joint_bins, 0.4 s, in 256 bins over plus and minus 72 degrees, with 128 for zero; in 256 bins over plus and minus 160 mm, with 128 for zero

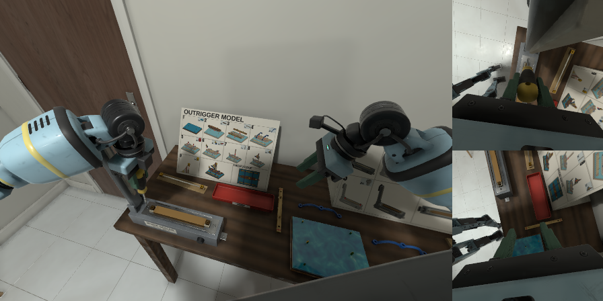R joints 42 59 -18 125 -95 92 -15, 391 -275 271, 22 41 -88, 89 -46 0, 50. L joints 90 31 -79 94 -105 102 124, 493 171 230, 7 14 -99, 89 -45 -1, 33. Torso joints 508. Base. Head -10 41. Camera 108 -15 642, 74 -14 -66, -18 -98 0

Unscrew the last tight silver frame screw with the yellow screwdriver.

128 128 128 128 128 128 128 117 132 130 123 129 131 124 46 0 128 128 128 128 128 128
